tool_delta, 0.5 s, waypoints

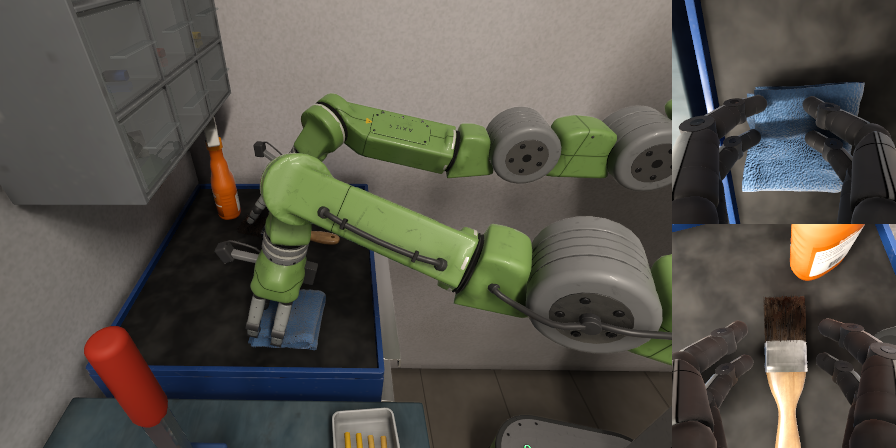R -149 449 625, -54 83 15, 27 -1 96, 64, tips 18 -40 147, 18 39 146, -18 40 147, -18 -40 146. L -108 471 371, -23 97 3, 12 0 99, 32, tips 18 24 147, 18 -23 146, -18 -31 146, -18 30 146. Camera 502, -1 61 79, 100 1 0

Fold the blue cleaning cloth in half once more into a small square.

R500500500500500500501t500500500i500500500m500500500r500500500 L501496497500500500503t500500499i500500499m500497500r500505499
